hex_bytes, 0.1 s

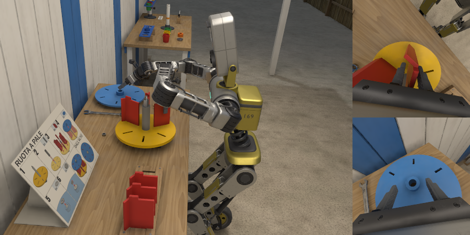R -268 816 1792, -69 67 28, 39 0 92, 74. L -19 772 1428, 0 100 0, 46 0 -89, 30. Base. Camera 1766, 3 50 87, 100 -6 0

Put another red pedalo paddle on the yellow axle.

8008008008008008005338008007AE800800800BAD800800800
